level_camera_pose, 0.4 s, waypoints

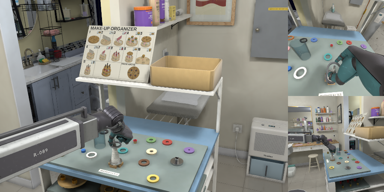R -147 647 1148, -40 89 23, 71 14 69, 18, tips 18 21 122, 15 75 123, 7 33 70, -8 28 64, -17 31 56. Base. Camera 775, -1 35 94, 100 4 0
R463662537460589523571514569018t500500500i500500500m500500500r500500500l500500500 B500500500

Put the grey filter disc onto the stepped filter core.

R463664536461589524572512569003t500516496i501486499r500500499l501500501 B501499500
